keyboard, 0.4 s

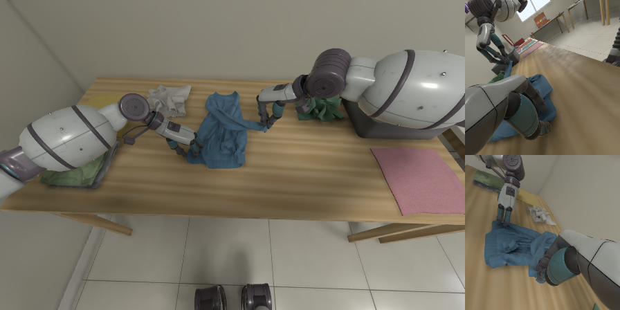R 124 465 444, 0 100 1, -76 -1 65, 0, tips 21 48 154, 31 63 155, 6 60 155. L -169 583 382, 10 100 -1, -99 10 4, 21, tips 22 -33 154, 30 -75 155, 6 -75 155. Base. Head -5 57. Camera 1386, 0 84 54, 100 0 0

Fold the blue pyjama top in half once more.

L> d4 x18 thumb 0 -6 -1 index 0 8 -1 middle 0 7 -1
